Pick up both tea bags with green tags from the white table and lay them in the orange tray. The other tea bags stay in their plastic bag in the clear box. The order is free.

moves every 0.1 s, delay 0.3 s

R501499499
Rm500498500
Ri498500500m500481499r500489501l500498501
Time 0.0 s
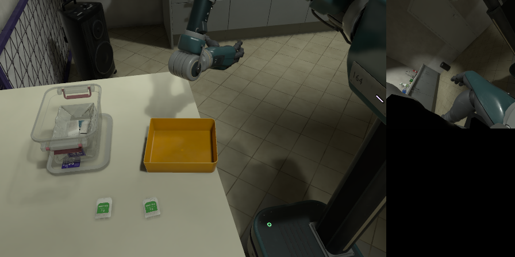C544 R525611467504511599598521494096t515488623i521606624m504606625r487607622l472604602e524537455

Ri496500500m500456485r500458494l502476507
Ri495500500m502445462r502437467l506446496
Rm502460457r503450448l507440468
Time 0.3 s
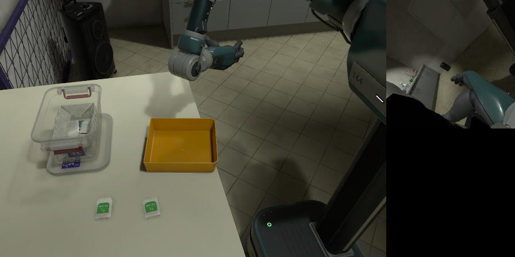C544 R525611467504511599598521494096t515488623i521606624m504600625r487604622l472604603e524537455

Ri498500500m502483470l505463455
Rr501497480l501490465
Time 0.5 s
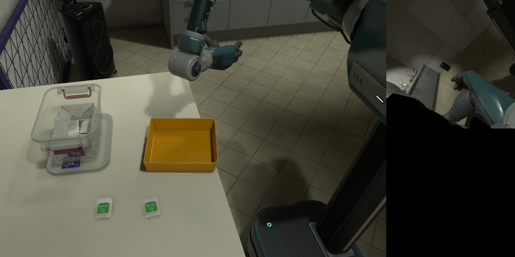C544 R525611467504511599598521494080t515488623i517606624m504560608r488561613l474576609e524537455

Rm500499494l500500486
Rm500500495r500501495l500501494
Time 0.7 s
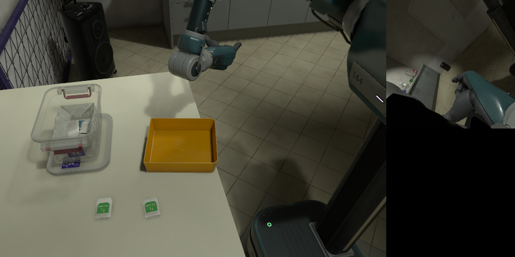C544 R525611467504511599598521494072t515488623i516604624m506545585r490540580l478541586e524537455

hold
R501498501r500500498
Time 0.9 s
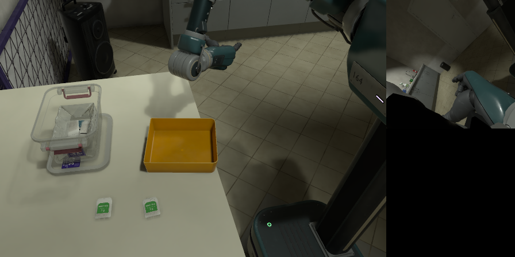C544 R525611467504511599598521494071t515488623i515605624m506543579r490539570l478539564e524537455

R501496502499501500500r500500499
R501494504498501500500
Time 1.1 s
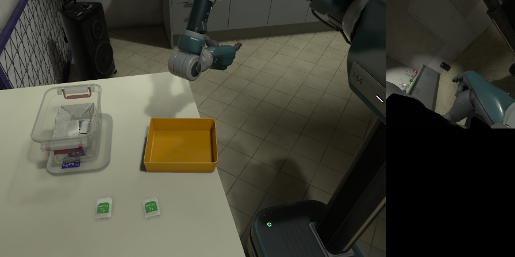C544 R525611467504511599598521494072t515488623i515605624m506543575r490540568l478539561e524537455

R501492506498501500500
R501490508497502500500e508490508
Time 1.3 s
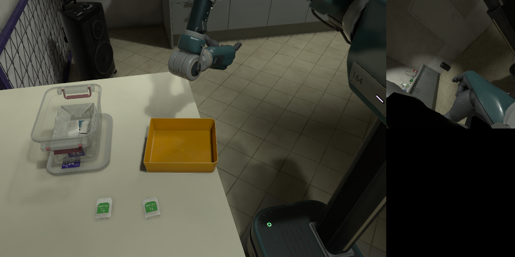C544 R525610467504511599598520493072t515488623i515606624m506543574r490540567l479539560e524536456

R501488510496503500500e511488511
R501486511495503501500e513486512
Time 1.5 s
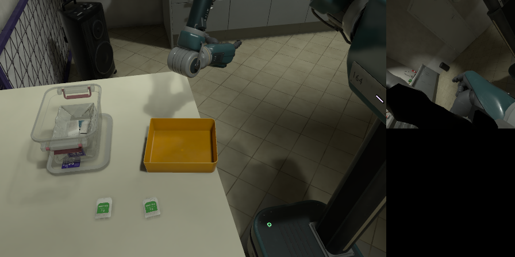C544 R525609468505512599598520493072t515488623i515606624m506543574r490540566l479539560e525536457

R502485513494502501500e516486515
R503484514493502500500e518485516
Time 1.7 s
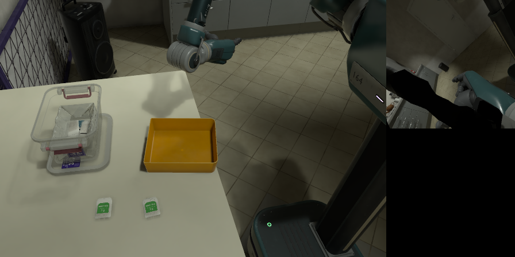C544 R525607471507516599597520490072t515488623i515606624m506543574r490540566l479539560e528532459

R504483515492503500500e520486518
R505483516491503500500e523486520
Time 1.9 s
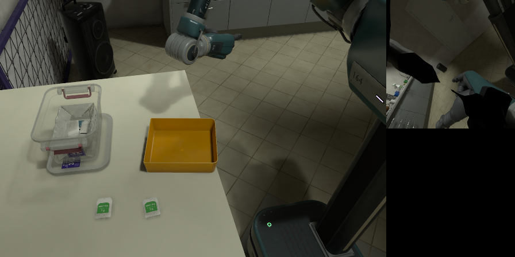C544 R525605473508518598597520488072t515488623i515606624m506543574r490540566l479539560e529531461

R507484516489503500500e526487522
R509485517488503500500e528489523
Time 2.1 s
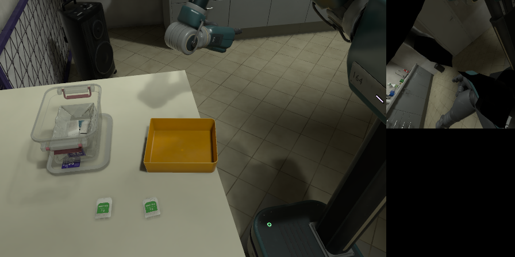C544 R525602476510524597597519485072t515488623i515606624m506543574r490540566l479539560e533528464

R510486516487502500500e530490524
R511488516486501501500e532493524
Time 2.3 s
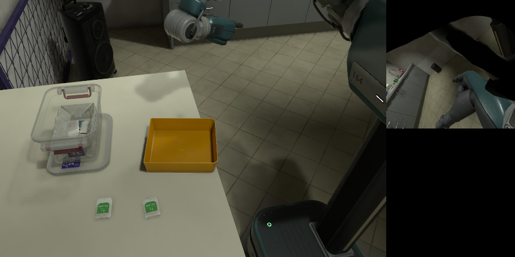C544 R527598480512532594597518481072t515488623i515606624m506543574r490540566l479539560e541523470

R512490514485501501500e534496525
R513493513483501501500e535500526
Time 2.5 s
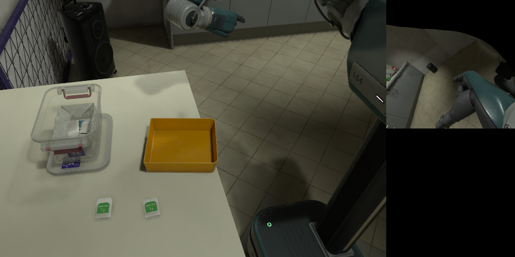C544 R528596483514541590596516478072t515488623i515606624m506543574r490540566l479539560e547521475

R513497512482501502500e535505527
R513501511482501503500
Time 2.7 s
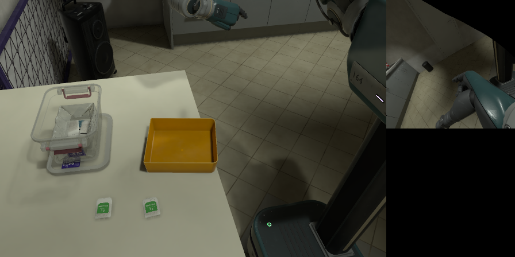C544 R530594486514548586596515476072t515488623i515606624m506543574r490540566l479539560e550520478

R513506509482500504500
R512509505482500505500
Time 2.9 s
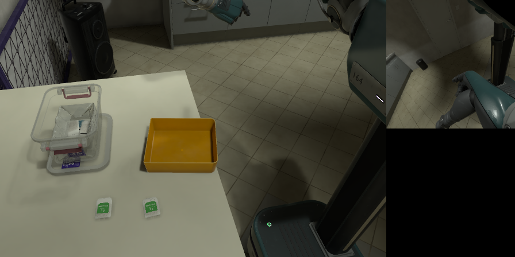C544 R532594488514559580596513474072t515488623i515606624m506543574r490540566l479539560e558519483

R509513501481500505500e530524525
R506516497480499505500e527530524
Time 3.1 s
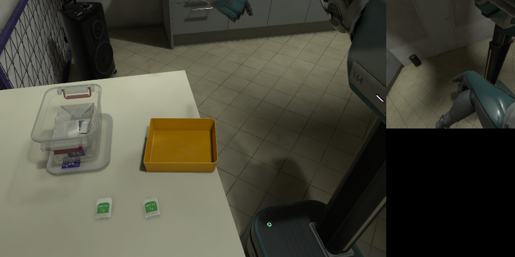C544 R535595490513569571595511471072t515488623i515606624m506543574r490540566l479539560e565521488

R503519494480498506500e523534522
R500519489480497506500e519536519
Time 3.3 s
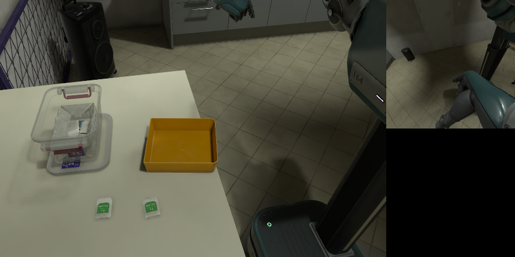C544 R537597491510578562595511470072t515488623i515606624m506543574r490540566l479539560e572524493

R496519484481495506500e512538516
R492519479481493507500e507539513
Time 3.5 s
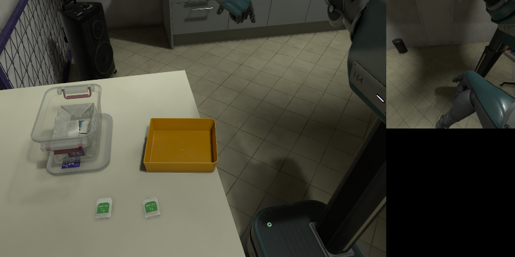C544 R538601490507587550595510469072t515488623i515606624m506543574r490540566l479539560e578530498

R488517475481492507500e502538510
R486515472481490507500e498537507
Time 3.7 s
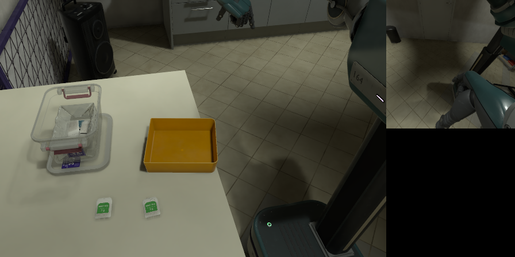C544 R537605487502593537595510470072t515488623i515606624m506543574r490540566l479539560e582537502

R483512469482489507500e493533504
R481508466483487508500e489531502
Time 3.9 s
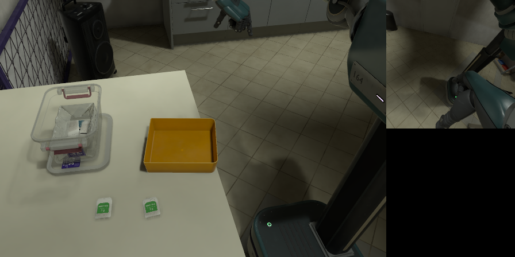C544 R535609483495597524596511474072t515488623i515606624m506543574r490540566l479539560e583545505

R480504464484486508500e485528500
R479500462486485508500
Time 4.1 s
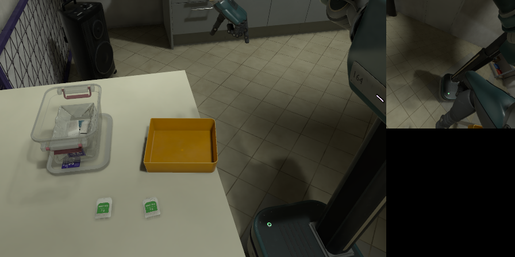C544 R531612476490599511597512479072t515488623i515606624m506543574r490540566l479539560e583553506

R479497461487485508500
R480494461488485508500
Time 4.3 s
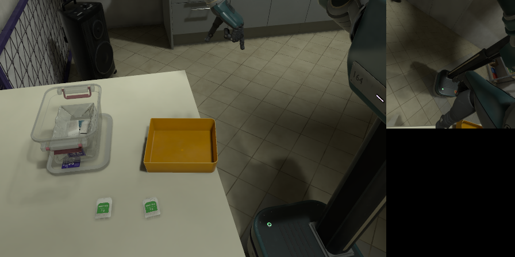C544 R527614469484599498598516486072t515488623i515606624m506543574r490540566l479539560e581559507

R482491462489485508500
R483488463491485508500e476508491
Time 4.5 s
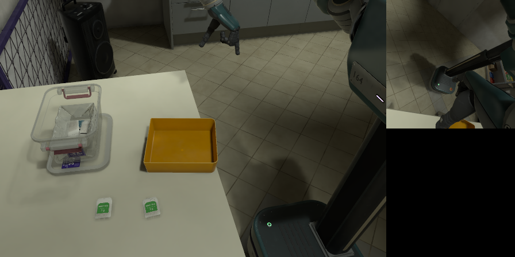C544 R522614461479597486598520495072t515488623i515606624m506543574r490540566l479539560e577565506

R484487464493485508500e477492492
R485484465494485509500e479490492
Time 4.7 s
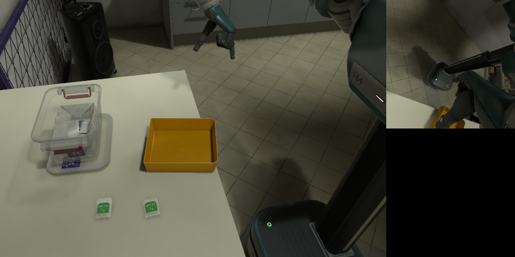C544 R517612451476593474596527505072t515488623i515606624m506543574r490540566l479539560e569573503

R488483467494485508500e478495490
R490484470495486507500e480498490
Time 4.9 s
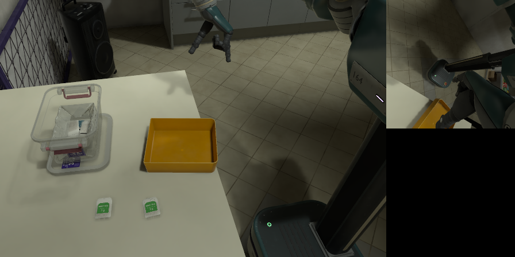C544 R514610446474591468594531512072t515488623i515606624m506543574r490540566l479539560e566574502

R491484473497488507500e481495490
R493484474498489507500e483493491
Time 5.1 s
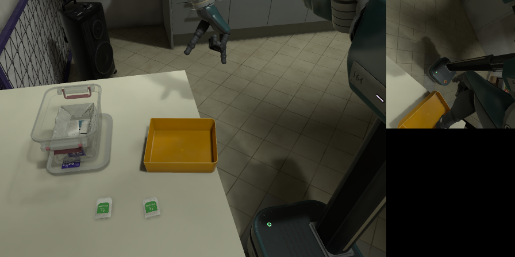C544 R511606437473587460590538522072t515488623i515606624m506543574r490540566l479539560e559572499

R495485477498489506500e485493491
R497486480498490505500e488494493
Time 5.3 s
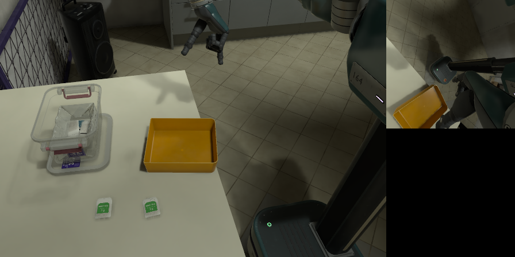C544 R509604432473586456587542527072t515488623i515606624m506543574r490540566l479539560e557571498

R497487483499492505500e489494492
R498489485500494505500e490495493
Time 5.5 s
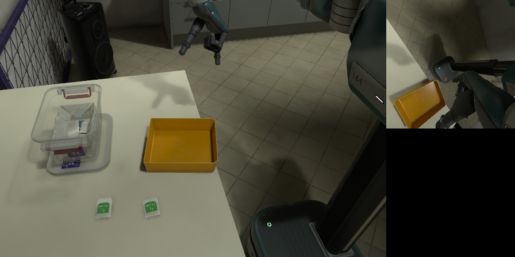C544 R507600426472583452581547535072t515488623i515606624m506543574r490540566l479539560e551569495

R499491487500494504500e493494496
R500494490500495503500e495495497
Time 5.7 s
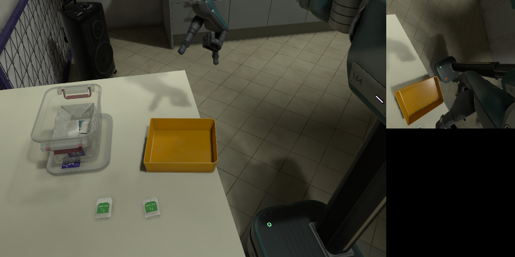C544 R506598424473582450578549538072t515488623i515606624m506543574r490540566l479539560e550569494

R500494493
R500496496500499501500
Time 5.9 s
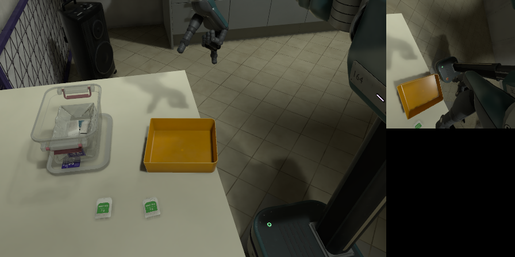C544 R506596421472581449575552542072t515488623i515606624m506543574r490540566l479539560e547567493

hold
hold
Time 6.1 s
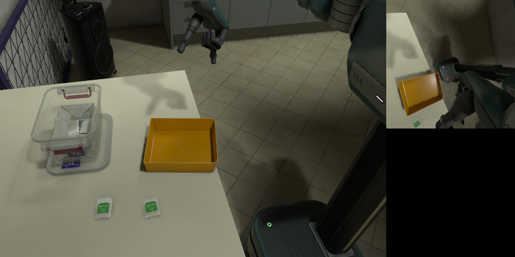C544 R505595419473581448573553544072t515488623i515606624m506543574r490540566l479539560e546566492

hold
hold
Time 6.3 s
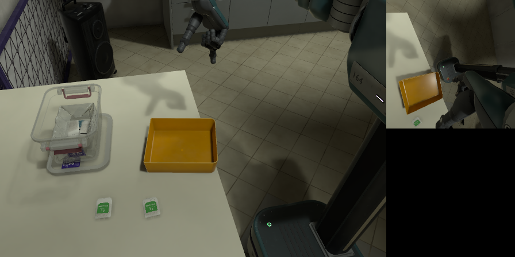C544 R505594419472581448572553544072t515488623i515606624m506543574r490540566l479539560e545566491

R502500499
R503499498
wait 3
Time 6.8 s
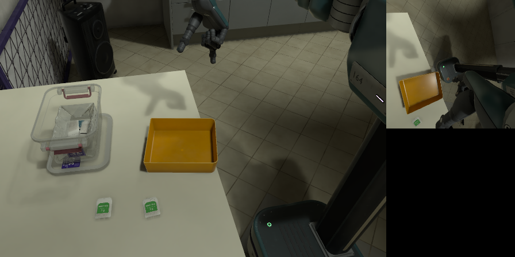C544 R505594418472581448572553544072t515488623i515606624m506543574r490540566l479539560e546566491

R500505493501498501500t500505501i500496501
R498512486503496503500t500510502i500490502
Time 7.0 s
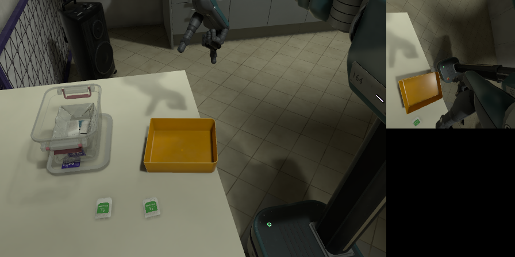C544 R506594418472581448572553544072t515488623i515606624m506543574r490540566l479539560e545566491

R497519478506494506500t500511501i500489501
R496522473509493508500t500513500i500487500
R495525470510492510500t500510500i500489500
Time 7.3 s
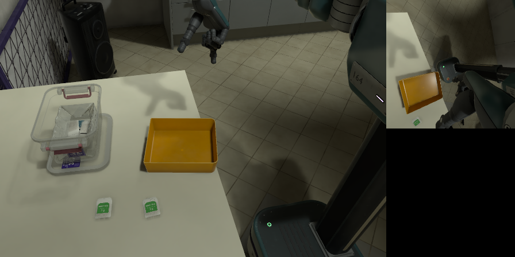C544 R505595417473581448571554546067t515491624i515603625m506543574r490540566l479539560e543566489

R494526469511491511500t500511500i500490500
R495526470511490511500t500505500i500495500e477498474
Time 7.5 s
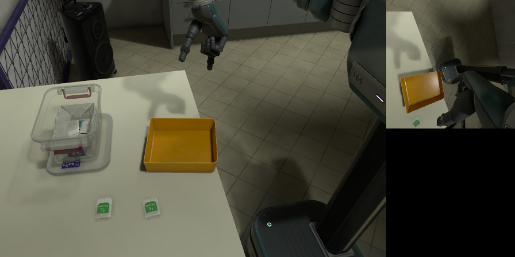C544 R504598414472582450568554550058t515497625i515596626m506543574r490540566l479539560e542567488

R496525471512489511500t500504500i500497500e477493471
R496523473512489511500t500499500e479492472
